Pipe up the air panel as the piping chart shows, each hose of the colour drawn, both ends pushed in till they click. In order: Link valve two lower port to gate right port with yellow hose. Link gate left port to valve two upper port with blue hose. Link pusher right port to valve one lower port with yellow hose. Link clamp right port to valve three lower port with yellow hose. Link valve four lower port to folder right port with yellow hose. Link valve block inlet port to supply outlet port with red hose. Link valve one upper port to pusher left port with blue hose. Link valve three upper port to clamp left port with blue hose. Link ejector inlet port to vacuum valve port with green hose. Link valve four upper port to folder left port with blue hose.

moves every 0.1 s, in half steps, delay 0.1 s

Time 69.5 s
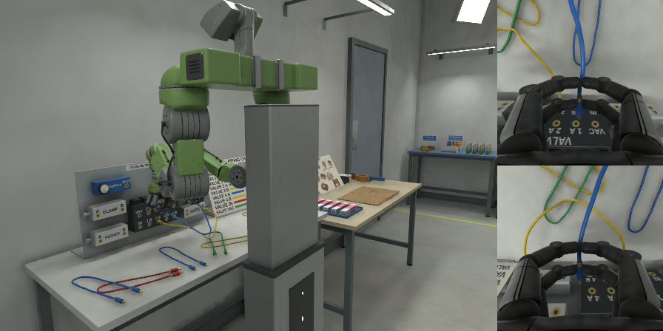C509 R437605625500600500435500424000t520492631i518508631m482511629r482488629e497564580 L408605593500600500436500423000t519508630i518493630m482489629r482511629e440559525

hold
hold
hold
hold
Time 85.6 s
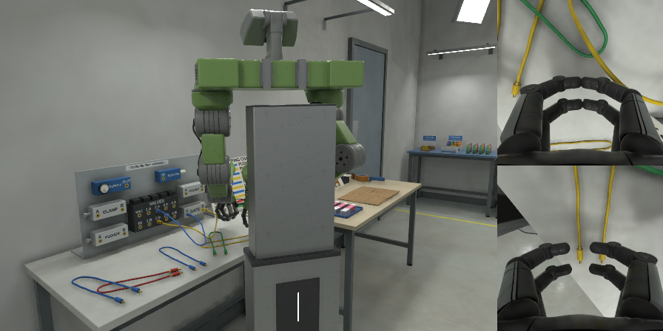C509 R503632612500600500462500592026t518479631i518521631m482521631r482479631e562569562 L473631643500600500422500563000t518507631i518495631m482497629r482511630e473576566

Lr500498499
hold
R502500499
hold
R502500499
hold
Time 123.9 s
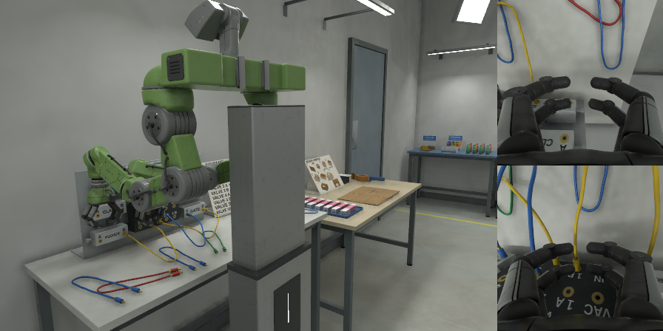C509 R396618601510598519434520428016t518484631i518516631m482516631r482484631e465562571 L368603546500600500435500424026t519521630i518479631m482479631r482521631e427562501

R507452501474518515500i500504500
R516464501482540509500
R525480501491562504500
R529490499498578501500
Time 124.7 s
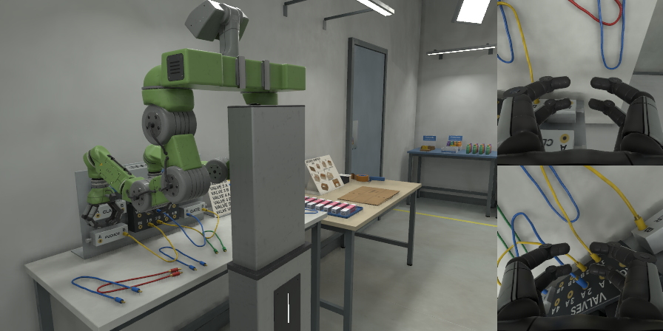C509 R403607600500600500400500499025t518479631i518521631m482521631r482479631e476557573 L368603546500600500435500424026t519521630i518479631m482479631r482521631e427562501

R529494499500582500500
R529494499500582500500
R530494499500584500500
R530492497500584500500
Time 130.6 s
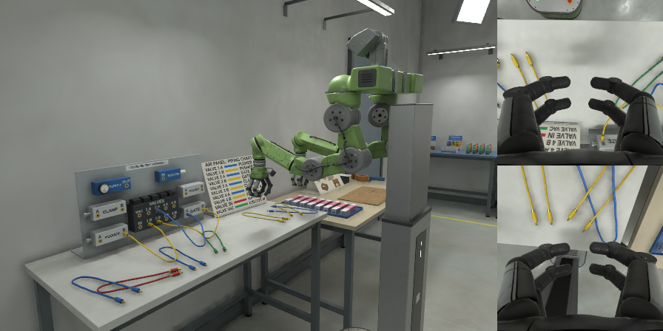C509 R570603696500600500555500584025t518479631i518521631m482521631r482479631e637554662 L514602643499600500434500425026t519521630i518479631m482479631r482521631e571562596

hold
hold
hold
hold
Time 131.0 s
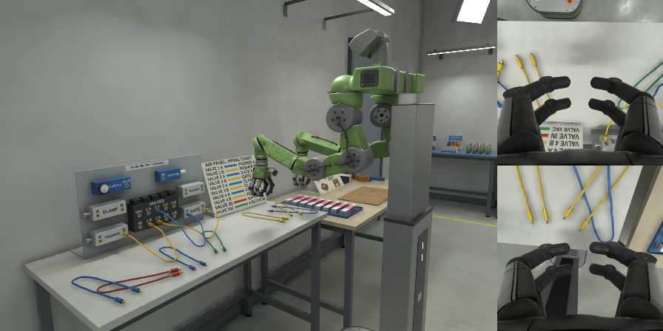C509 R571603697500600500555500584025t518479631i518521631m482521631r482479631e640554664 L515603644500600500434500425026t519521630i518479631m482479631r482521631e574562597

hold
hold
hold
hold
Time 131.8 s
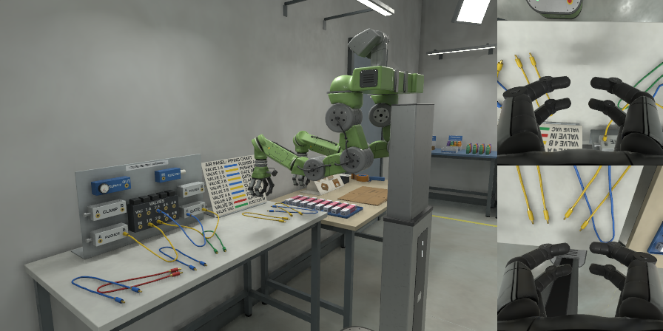C509 R571603697500600500555500584025t518479631i518521631m482521631r482479631e640554664 L515603644500600500435500424026t519521630i518479631m482479631r482521631e574562597

R438510537500498500500e468510516 L516516519500444500500e504498505
R423512547 L519522524500428500500
R419510548500498500500 L518522527500420500500
R430508539 L518524527500420500500
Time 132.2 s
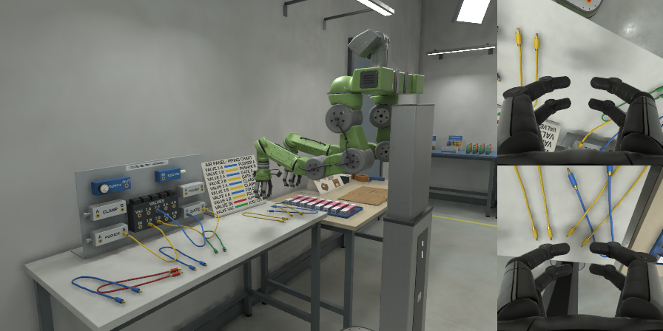C509 R557605705501600499554500584025t518479631i518521631m482521631r482479631e628553670 L518607648499600500474500403026t519521630i518479631m482479631r482521631e575561598

R458504523 L519522526500420500500
R484500508 L523522524502420499500
R500498500 L522522523503420501500
L523522524501420502500
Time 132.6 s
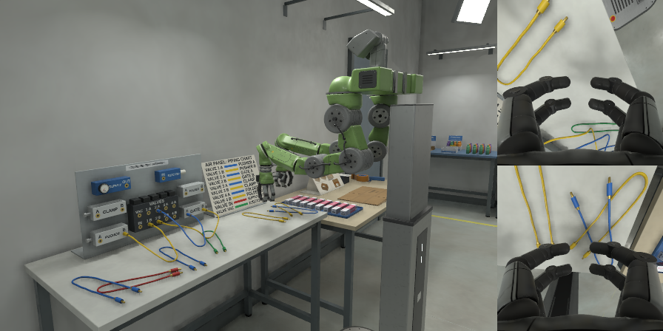C509 R549607709501600500554500584025t518479631i518521631m482521631r482479631e618551675 L522613655500600500540500408026t519521630i518479631m482479631r482521631e576559600

L519522526500420500500
Re498498501 L518522527500420500500e498502514
L518524527500418500500
L518524529503416501500
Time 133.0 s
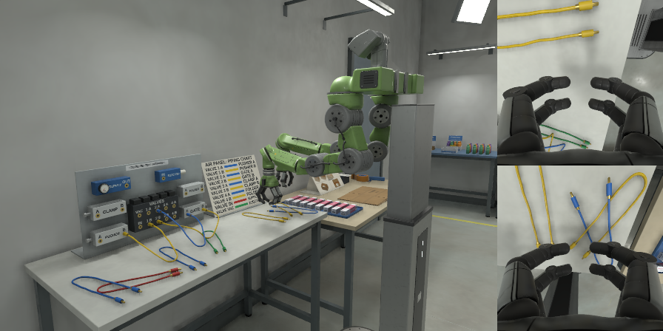C509 R549607709500600500554500584025t518479631i518521631m482521631r482479631e618551675 L526617660500600499580499440026t519521630i518479631m482479631r482521631e576559602

L519524526503416501500
L520524523501418502500
L521522525500420500500
L519522526502420499500
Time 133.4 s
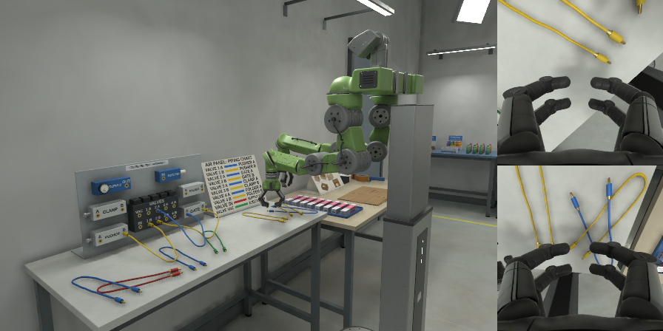C509 R549607709500600500554500584025t518479631i518521631m482521631r482479631e618551675 L530623666500600499600500505026t519521630i518479631m482479631r482521631e576558605

L519524524501420502500
L519524526501420502500
L519522526501420502500
L519520526503422501500
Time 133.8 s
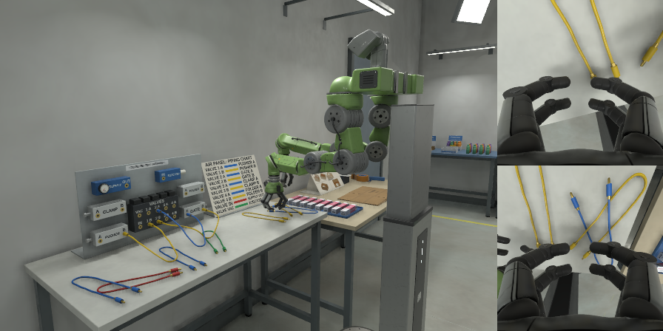C509 R549607709500600500554500584025t518479631i518521631m482521631r482479631e618551675 L533628672500600499585500553026t519521630i518479631m482479631r482521631e576557608

L516518519502436499500
L513512514502454499500
L507506505500474500500
L503500501
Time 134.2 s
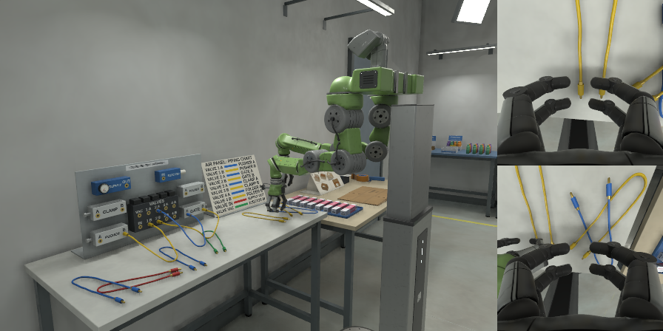C509 R549607709500600500554500584025t518479631i518521631m482521631r482479631e618551675 L536632676500600500555500583026t519521630i518479631m482479631r482521631e576556611

hold
hold
L503514496t500496501i500503500m500503500r500497500
L502530495501500502500t500496499i500504498m500504498r500496498
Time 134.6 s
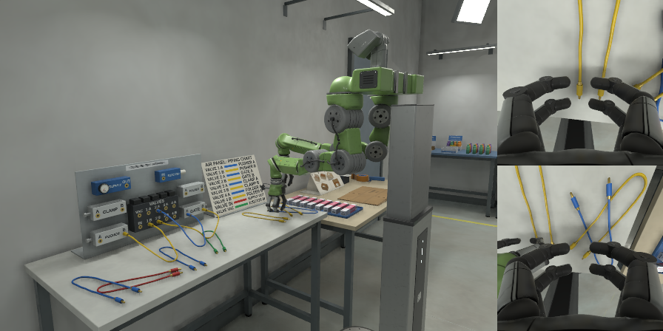C509 R549607709500600500554500584025t518479631i518521631m482521631r482479631e618551675 L536632676500600500554500584026t519521630i518479631m482479631r482521631e576556611

L504544494t500491496i500512494m500512494r500488494
L505548496t500499499i500502499m500503499r500497499
L503542496t500495498i500508497m500508497r500492497
L501530497t500503502i500496503m500496503r500505503
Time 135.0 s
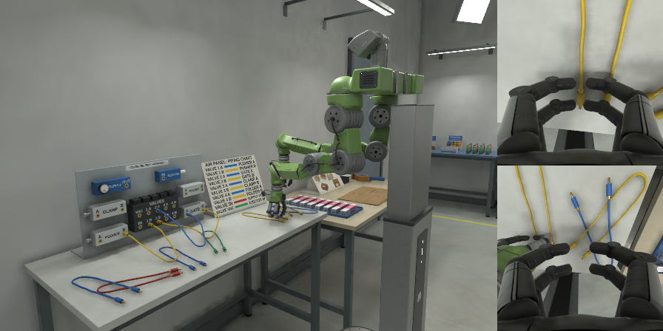C509 R549607709500600500554500584025t518479631i518521631m482521631r482479631e618551675 L536642675500600499554500584013t519515629i518486628m482486628r482513628e576559611

L501518497503498501500i500496503
Lt500504502
L502502499
Lt500496501i500503501m500502501r500498501
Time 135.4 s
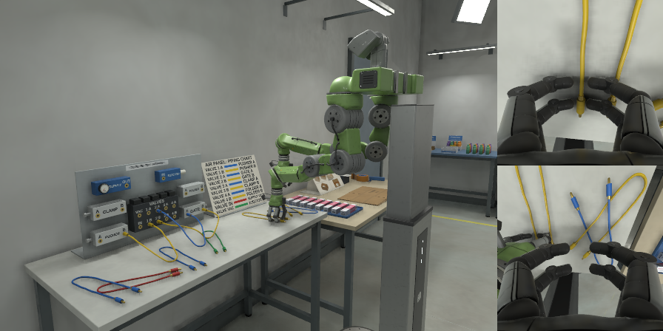C509 R549607709500600500554500584025t518479631i518521631m482521631r482479631e618551675 L536645675500600500553500585018t519517630i518483631m482483630r482517630e576561611

L502500499t500494500i500505500m500505500r500496500
Lt500494500i500505500m500505500r500495500
Lt500496500i500506500m500505500r500495500
Lt500497500i500505500m500505500r500495500
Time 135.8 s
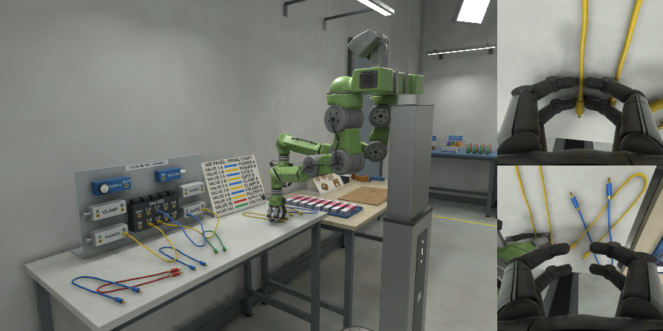C509 R549607709500600500554500584025t518479631i518521631m482521631r482479631e618551675 L536645675500600501553500585008t519512630i518487631m482487631r482514630e576561611

Lt500497500i500505500m500499500r500501500
Lt500497500i500506500m500499500
Lt500496500i500505500m500499499r500501499
Lt500496499i500506499
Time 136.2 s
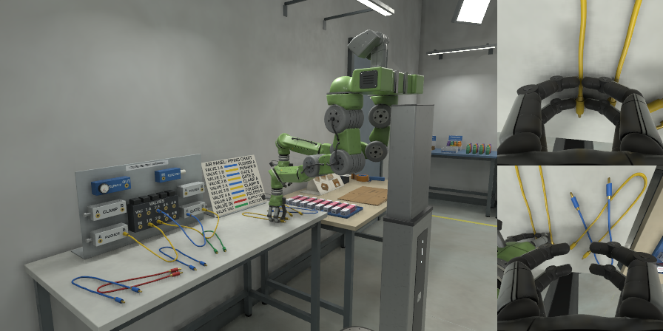C509 R549607709500600500554500584025t518479631i518521631m482521631r482479631e618551675 L536645675500600501553500585001t519509631i518492632m482487631r482514631e576561611

Lt500495499i500507499
Lt500492493i500514490m500513493r500488493
Lt500484486i500525479m500524483r500476484
Lt500478480i500532468m500531475r500470476
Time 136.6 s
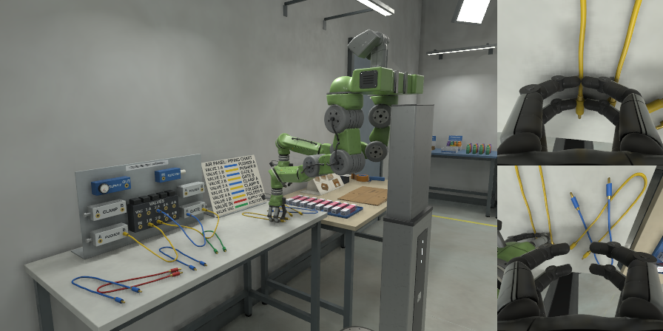C509 R549607709500600500554500584025t518479631i518521631m482521631r482479631e618551675 L536645675500600501553500585000t519509632i518493632m482489630r482513629e576561611

Li500532470m500529476
Lr500471477
Lm500529477
hold
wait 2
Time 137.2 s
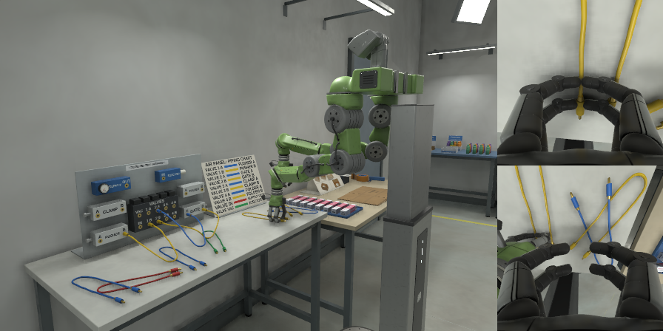C509 R549607709500600500554500584025t518479631i518521631m482521631r482479631e618551675 L536645675500600501553500585000t519508631i518493631m482490629r482512629e576561611

L502496499
L502492499
L501476497
R503500496e498498501 L497462495500504500500e500494496
R499512485 L478456482500514500500e494494492
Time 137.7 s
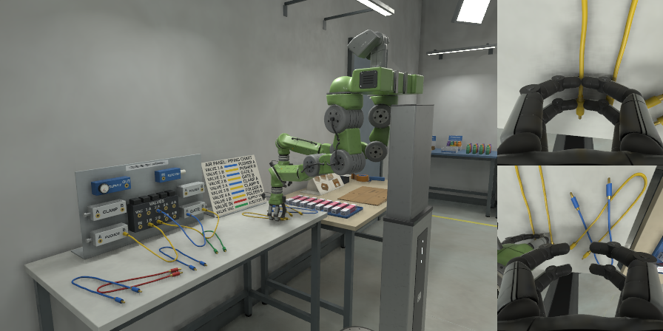C509 R549607709500600500554500584025t518479631i518521631m482521631r482479631e618551675 L536642675500600501553500585000t519509631i518493631m482490629r482512629e576560611

R494528470e498504496 L455460466500526500500e486494489
R486550449 L431468454500536500500
R481568434501498502500 L417478443500544500500
R478578424 L413482440498548501500
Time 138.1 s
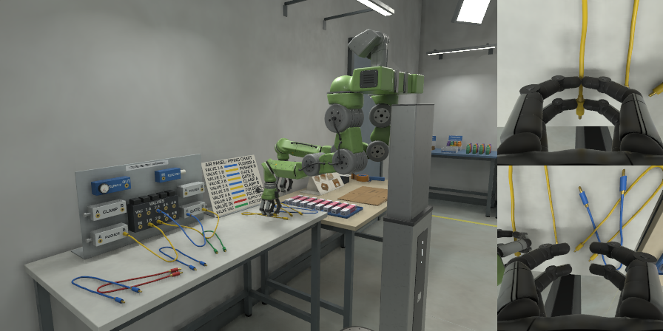C509 R546617700500600500553500585025t518479631i518521631m482521631r482479631e618554671 L522634666500600501573499568000t519509631i518493631m482490629r482512629e572559607

R479576426 L419482444498546501500
R484562439 L443486461500532500500
R492546455 L469492477500518500500
R498522477 L488496490499508503500
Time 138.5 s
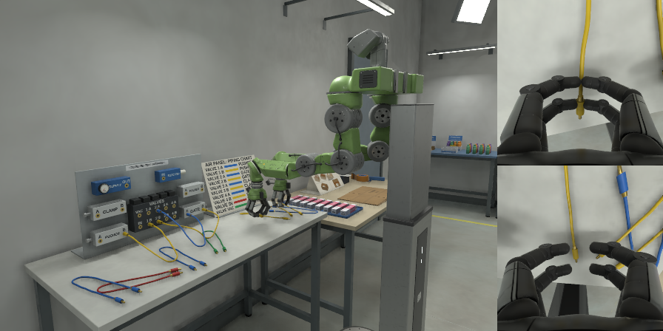C509 R542631687500600500553500585025t518479631i518521631m482521631r482479631e617559666 L509632657501600501588499548000t519509631i518493632m482490629r482512629e567559605

R503506492
hold
hold
hold
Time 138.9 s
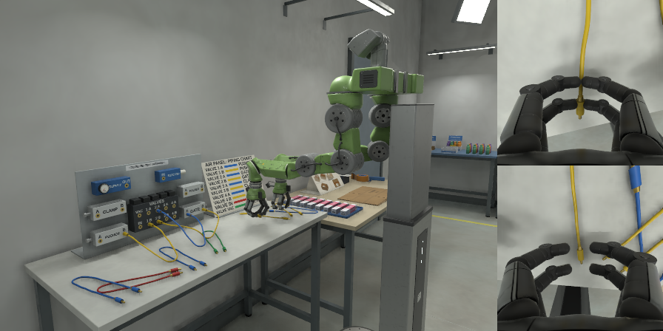C509 R542632686500600500553500585025t518479631i518521631m482521631r482479631e617559666 L509632656500600501588500547000t519509631i518493632m482490629r482512629e567559605

hold
L503498501
hold
L503498501
hold
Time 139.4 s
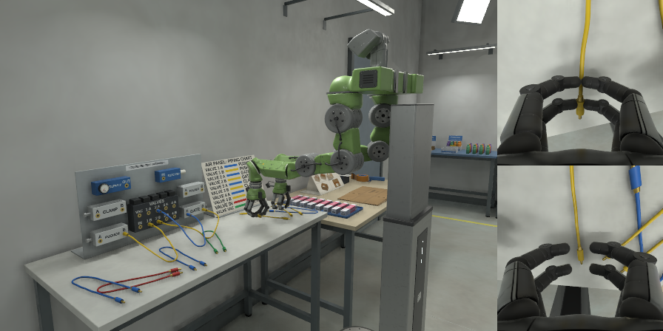C509 R542632686500600500553500585025t518479631i518521631m482521631r482479631e617559666 L509632657500600501588500547000t519509631i518493632m482490629r482512629e567559605

hold
R502514499500496500500t500503500i500497500m500497500r500503500
R502530499500492500500t500504499i500496498m500496498r500504498
R504542498500490500500t500508497i500489495m500489495r500511495
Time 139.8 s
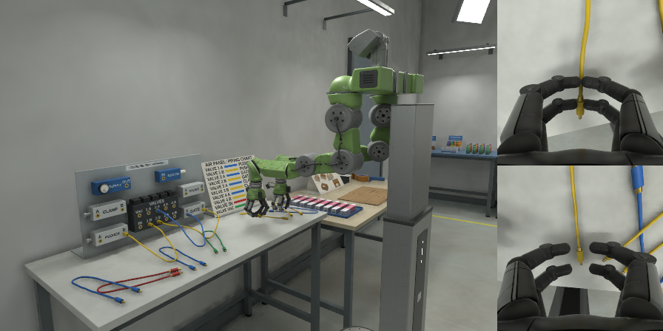C509 R542635686500600500551500586021t518481630i518519630m482519631r482481631e616561666 L509632657500600501588500547000t519509631i518493632m482490629r482512629e567559605

R504546498500488500500t500501499i500498499m500497499r500502499
R504544498t500505498i500492497m500492497r500508497
R502532499t500497502i500504503m500504503r500496503
R502518499
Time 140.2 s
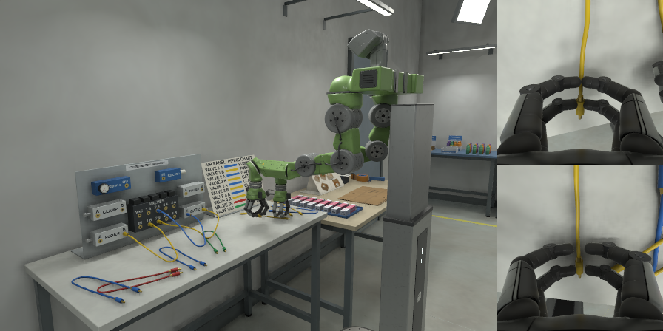C509 R542644686501600500546500589010t518486629i518512628m482513628r482488628e615563666 L509632657500600501588500547000t519509631i518493632m482490629r482512629e567559605

R504510498
hold
hold
hold
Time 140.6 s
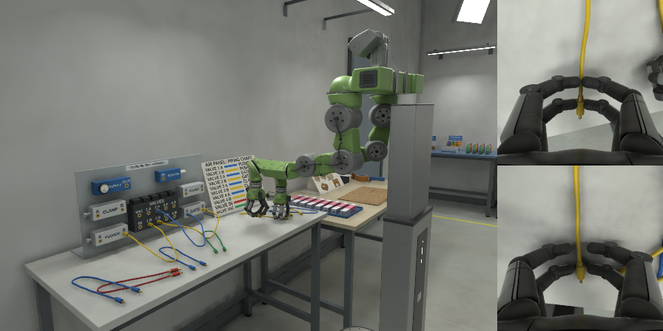C509 R542645685500600500546500589019t518482631i518517630m482517631r482483631e615564666 L509632657500600501588500547000t519509631i518493632m482490629r482512629e567559605

Rt500504500i500497500m500497500r500503500
R503500501t500506500i500495500m500495500r500505500
Rm500495500
Rt500504500i500495500m500495500r500505500
R502498499t500503500i500495500m500499500r500501500
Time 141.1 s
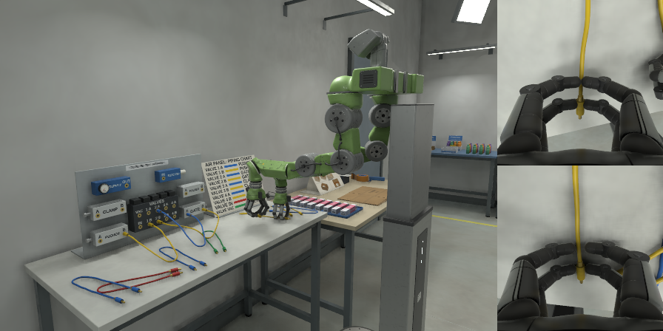C509 R542645686500600500546500589010t518488631i518513631m482514631r482486631e615564666 L509632657500600501588500547000t519509631i518493632m482490629r482512629e567559605

Rt500503500i500495500
Rt500503500i500495500m500500499r500500499
Rt500504500i500495500
Ri500495500
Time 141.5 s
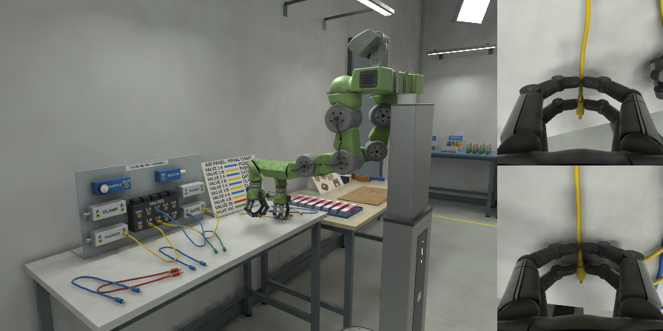C509 R542645686500600500546500589002t518490631i518509631m482514631r482487631e615564666 L509632657500600501588500547000t519509631i518493632m482490629r482512629e567559605

Rt500505499i500494499
Rt501504496i500492495m500493497r500507497
Rt501513490i500480485m500481489r500519489
Rt500520482i500471473m500472478r500528478
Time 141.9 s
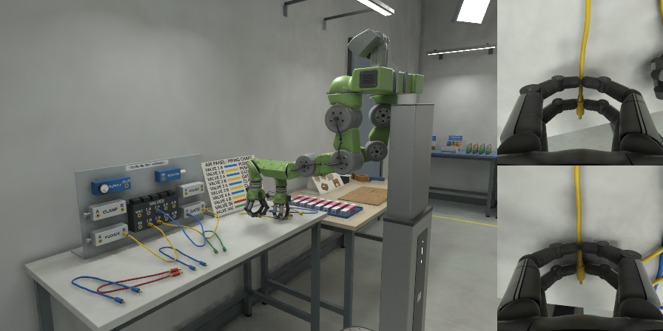C509 R542645685500600500546500589000t518491632i518508632m482513630r482488630e615564666 L509632657500600501588500547000t519509631i518493632m482490629r482512629e567559605

Rt500522481i500469471m500470476r500530476
hold
hold
hold
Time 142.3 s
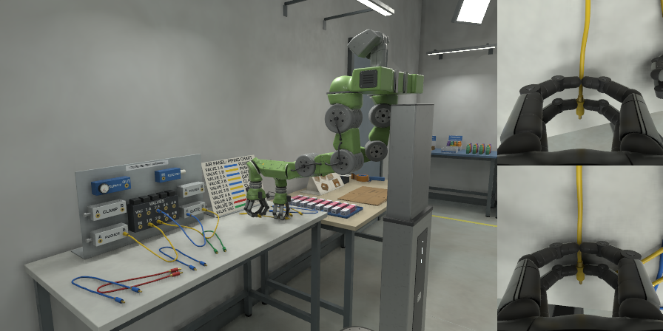C509 R542645686500600500546500589000t518492631i518507631m482511629r482489630e615564666 L509632657500600501588500547000t519509631i518493632m482490629r482512629e567559605

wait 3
Ri500469472
hold
R502494499
R502480499
R502468499
R504462500
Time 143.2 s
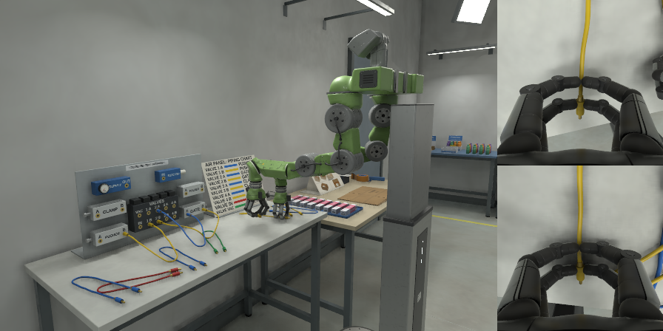C509 R542644685500600500546500589000t518492631i518507631m482511629r482489630e615563666 L509632657500600501588500547000t519509632i518493631m482490629r482512629e567559605

R504462500
R502476499
hold
hold
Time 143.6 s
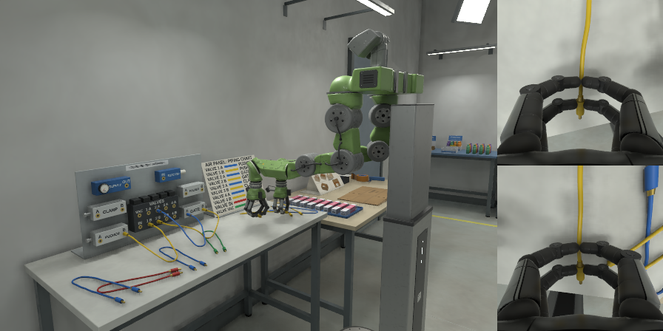C509 R542637685500600500546500589000t518492631i518507631m482511629r482489630e616561666 L509632657500600501588500547000t519509632i518493631m482490629r482512629e567559605

R503498501
hold
hold
R500474496500486500500 L500474491500516500500
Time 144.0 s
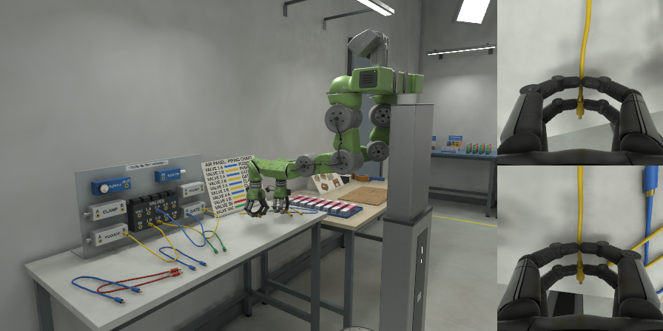C509 R542637686500600500546500589000t518492631i518507631m482511629r482489630e616561666 L509632657500600501588500547000t519509632i518493631m482490629r482512629e567559605

R498448492500470500500 L497450484500534500500
R496422487501456502500 L492428479500550500500
R497410484500446500500 L492424475500558500500
R492418479499436498500 L490438471500560500500
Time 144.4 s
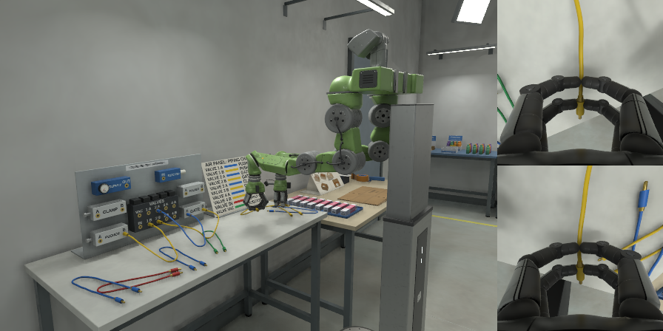C509 R541625684499600500523500597000t518492631i518507631m482511629r482489630e617558665 L507621654500600501598500522000t519509632i518493632m482490629r482512629e567556604

R489438477499428498500 L489460472499560498500
R486464476499422498500e484498494 L486474467497564499500e491494500
R486480476500420500500 L483476461498572501500
R487492473500418500500 L484476459498578501500
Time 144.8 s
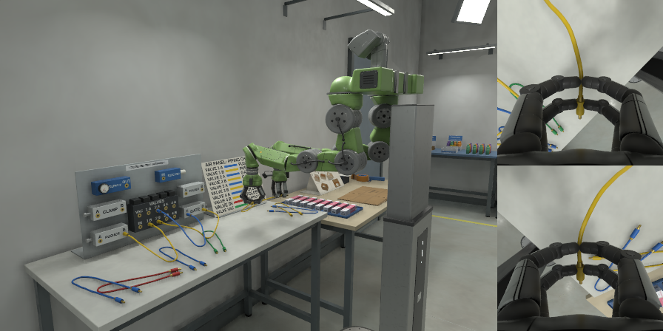C509 R538614678500600500463500593000t518492631i518507631m482511629r482489630e615556663 L504612646500600501595500469000t519509632i518493632m482490629r482512629e567554600

R488488470500418500500 L483472457500580500500
R488490470499418498500 L485474456499580498500
R488490470500418500500 L486476458498578501500
R487490473498418501500 L484476459498578501500
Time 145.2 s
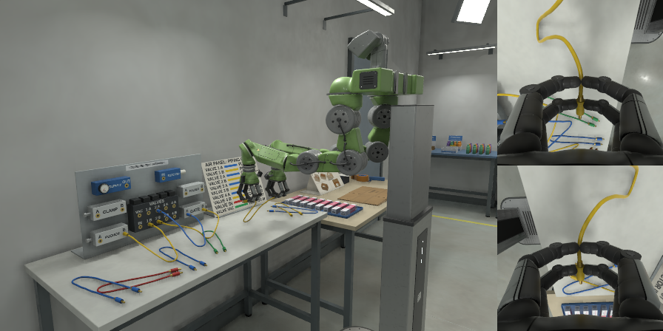C509 R535612673500600500421500561000t518492631i518507631m482511629r482489630e612556662 L500607638500600501567500426000t519509632i518493632m482490629r482512629e566555598

R487490473498416501500 L484476459498580501500
R487490473500418500500 L483474460500580500500
R489490472500418500500 L484476459500578500500
R489490472500418500500 L484474459498578501500
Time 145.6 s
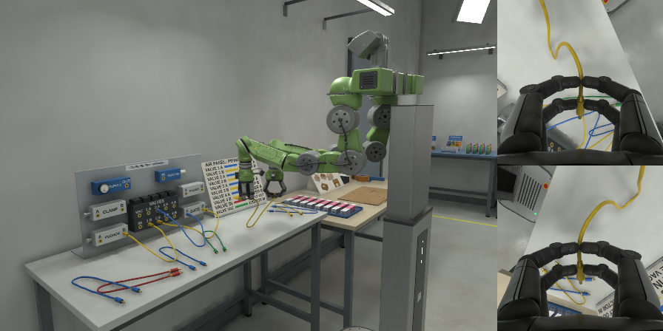C509 R532610666500600500400500497000t519492631i518507631m482511629r482489630e609556659 L496602628500600501509501400000t519509631i518493632m482490629r482512629e564555595

R488490470500418500500 L486474458498580501500
R489490472500418500500 L485474460498578501500
R490490474498420501500 L485476460500574500500
R490490478498434501500 L489480468500562500500
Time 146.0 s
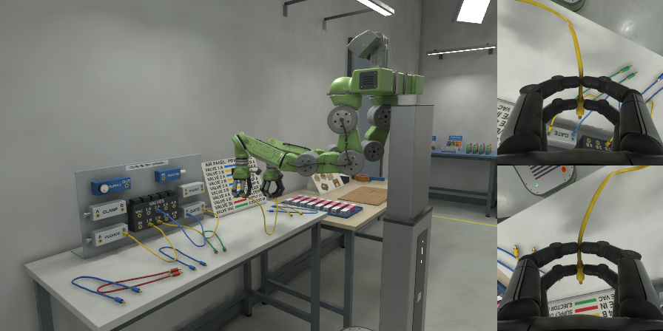C509 R529608660500600500419500441000t519492631i518508631m482511629r482489630e605556657 L492597619500600500453500412000t519509631i518493632m482490629r482512629e562555593

R494494483500450500500 L492484475498548501500
R497496490500472500500 L497490486498526501500
hold
hold
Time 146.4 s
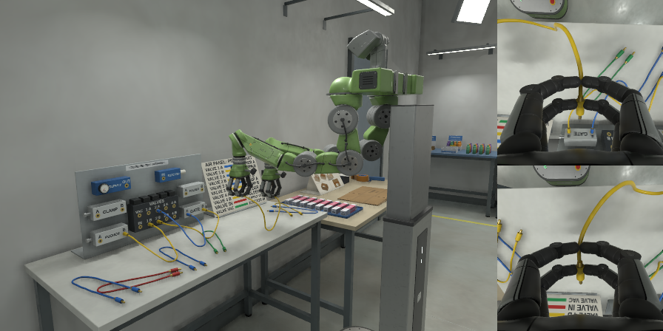C509 R527608658501600500436500424000t519492631i518507631m482511629r482488630e604556656 L491595615500600500435500424000t519508631i518493632m482490629r482512629e561555592

R505498502
L503498501500500500500
L503498501
Rt500522482
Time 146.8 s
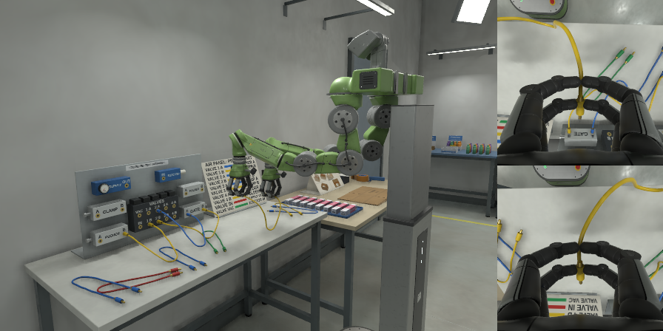C509 R527608658500600499435500424000t519492631i518507631m482511629r482488630e604556656 L491595616500600500435500424000t519509631i518493632m482490629r482512629e561555592

R504498500
hold
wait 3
R503498501
hold
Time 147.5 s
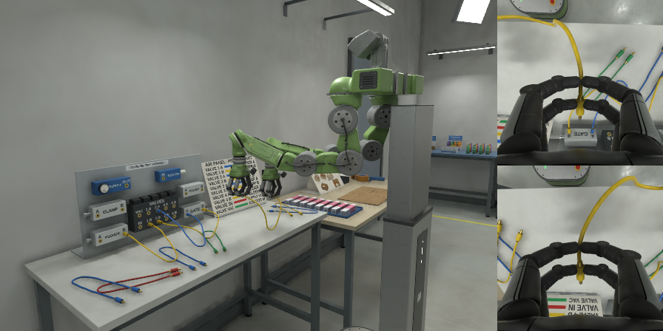C509 R528608658500600499435500424000t519492631i518507631m482511629r482488630e604556656 L491595616500600500435500424000t519509631i518493632m482490629r482512629e561555592

hold
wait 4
B502504500
B504510500
B507518500
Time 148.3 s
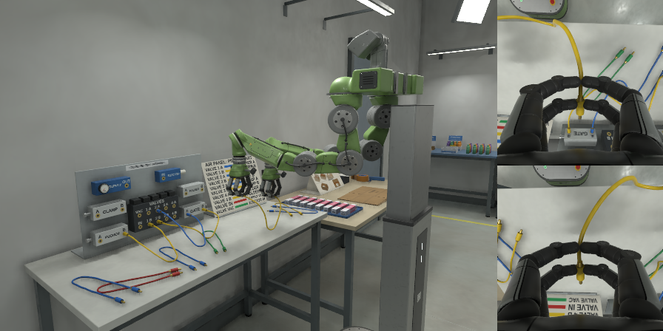C509 R527607658500600499435500424000t519492631i518507631m482511629r482488630e604556656 L490594615500600500435500424000t519508631i518493632m482490629r482512629e560555592

B511525500
B514532501
B516538501
B519544501
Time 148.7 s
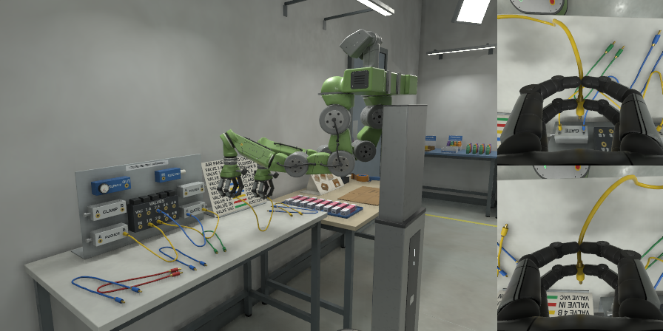C509 R516608652500600499435500424000t519492631i518507631m482511629r482488630e594556651 L479595610500600500435500424000t519508631i518493632m482490629r482512629e550555587

B521549501
B522553501
B523556501
B525557501
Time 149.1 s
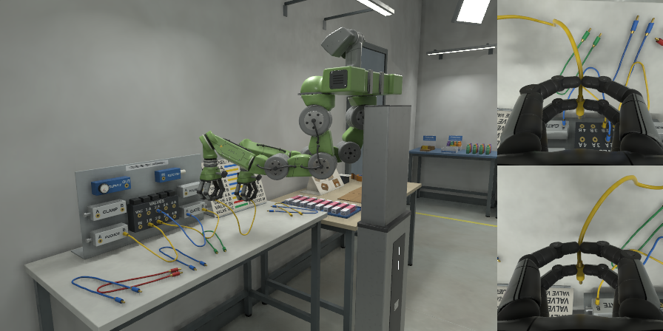C509 R495608642500600499435500424000t519492631i518507631m482511629r482488630e574556641 L458595599500600500435500424000t519508631i518493632m482490629r482512629e531555577

B526559501
R503498501 B526559501
B525559501
B524556501
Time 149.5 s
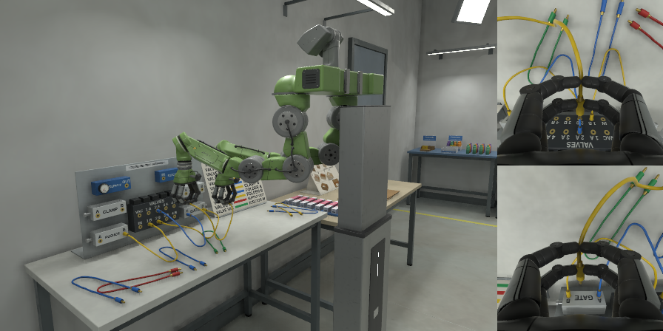C509 R466608628501600500436500423000t519493631i518507631m482511629r482488630e543556627 L430595585500600500435500424000t519508631i518493632m482490629r482512629e500555562

B523554501
B521550501
B519546500
B517541500
